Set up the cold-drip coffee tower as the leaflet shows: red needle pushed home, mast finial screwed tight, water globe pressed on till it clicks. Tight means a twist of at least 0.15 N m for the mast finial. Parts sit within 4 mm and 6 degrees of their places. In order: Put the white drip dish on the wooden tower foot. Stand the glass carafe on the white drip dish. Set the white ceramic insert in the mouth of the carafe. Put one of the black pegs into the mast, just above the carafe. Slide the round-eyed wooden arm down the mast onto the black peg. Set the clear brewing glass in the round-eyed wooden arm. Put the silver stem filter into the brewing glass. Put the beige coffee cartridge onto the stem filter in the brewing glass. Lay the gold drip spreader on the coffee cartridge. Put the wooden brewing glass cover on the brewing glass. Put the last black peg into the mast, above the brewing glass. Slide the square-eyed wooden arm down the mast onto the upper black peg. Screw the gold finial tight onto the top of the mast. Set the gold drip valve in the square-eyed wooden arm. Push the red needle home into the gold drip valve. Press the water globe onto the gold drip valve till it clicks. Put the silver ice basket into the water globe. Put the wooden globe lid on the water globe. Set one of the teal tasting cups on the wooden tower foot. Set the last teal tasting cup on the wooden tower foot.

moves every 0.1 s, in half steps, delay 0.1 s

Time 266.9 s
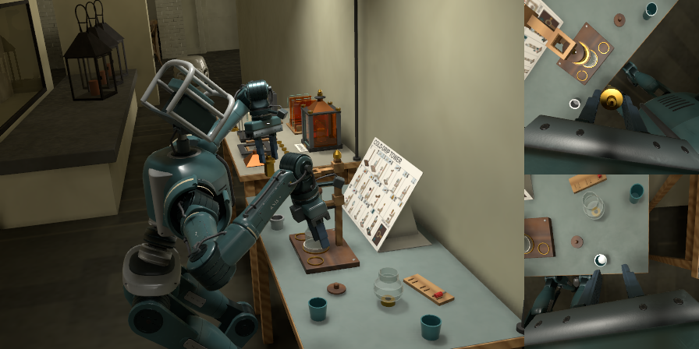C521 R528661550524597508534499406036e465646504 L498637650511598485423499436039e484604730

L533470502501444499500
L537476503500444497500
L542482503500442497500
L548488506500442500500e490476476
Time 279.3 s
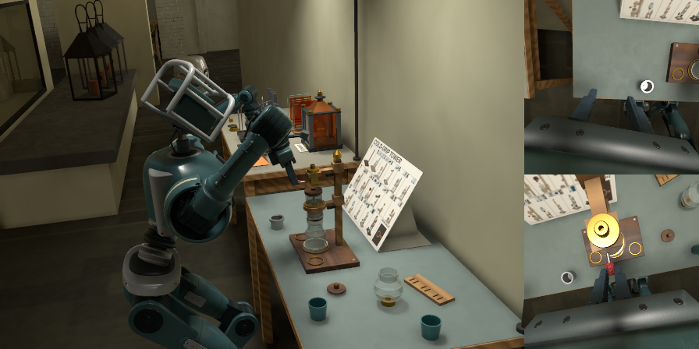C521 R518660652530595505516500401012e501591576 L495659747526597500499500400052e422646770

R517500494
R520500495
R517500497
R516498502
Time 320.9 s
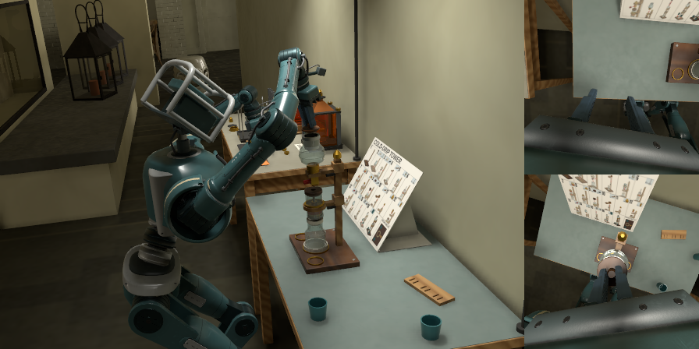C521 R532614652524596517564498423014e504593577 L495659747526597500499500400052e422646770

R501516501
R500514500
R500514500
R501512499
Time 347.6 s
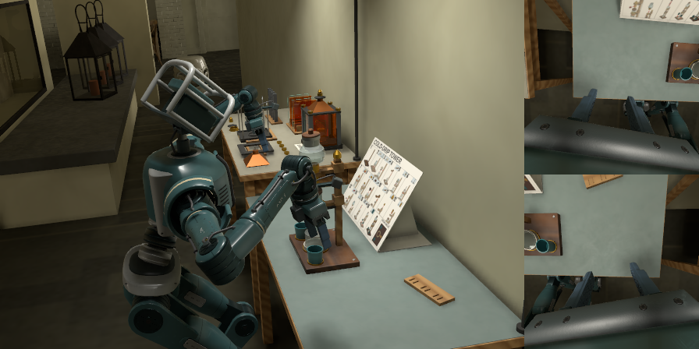C521 R528665559524597509537499407064e469643505 L495659747526597500499500400052e422646770

R499478448499506499500
R500488472500504500500
hold
hold
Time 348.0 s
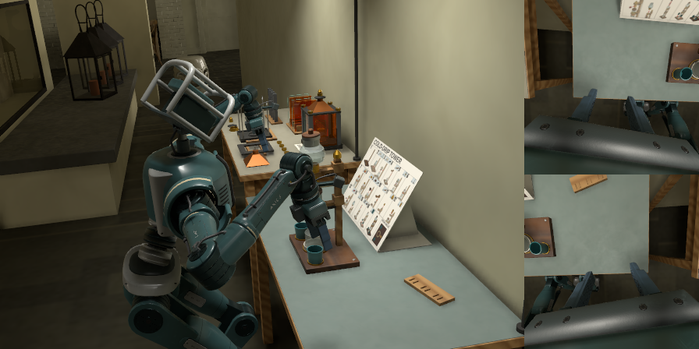C521 R528661549524597508534499406064e464645504 L495659747526597500499500400052e422646770

hold
hold
hold
hold
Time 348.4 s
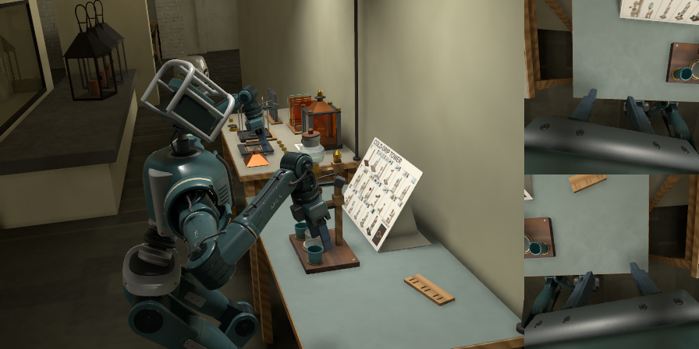C521 R528661549524597508533499406064e465645504 L495659747526597500499500400052e422646770

hold
hold
hold
hold
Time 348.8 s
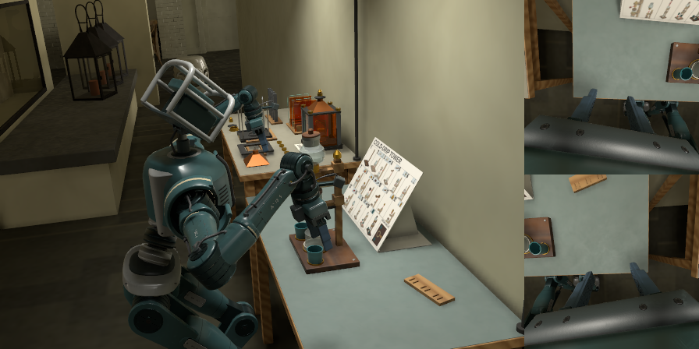C521 R528661549524597508533499406064e465645504 L495659747526597500499500400052e422646770

done
